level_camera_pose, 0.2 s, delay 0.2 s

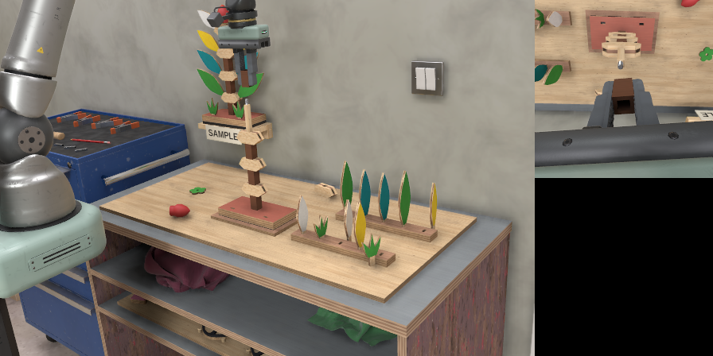R -65 240 1363, 0 100 0, -83 0 55, 19. Base. Camera 593, -3 33 94, 100 8 0
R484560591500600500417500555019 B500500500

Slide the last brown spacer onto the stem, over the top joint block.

R483559588499600500423500564001
